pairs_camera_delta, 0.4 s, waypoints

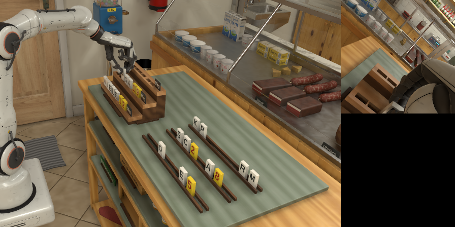R -206 -195 1563, 14 86 50, 86 -35 36, 7, tips 21 52 176, 33 80 177, 9 80 178, -14 61 80, -31 59 72. Base. Camera 784, 6 -86 -51

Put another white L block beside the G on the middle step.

position x=+2 y=+6 z=+1 rotation rx=+4.6 ry=-1.1 rz=+2.4 grip=-7 thumb thumb_x=+1 thumb_y=+17 thumb_z=-6 index index_x=-1 index_y=-7 index_z=-3 middle middle_x=-1 middle_y=-7 middle_z=-4 ring ring_x=-1 ring_y=+0 ring_z=-1 little little_x=+1 little_y=+0 little_z=+0 | base forward=+0 left=+0 turn_left=+0.0
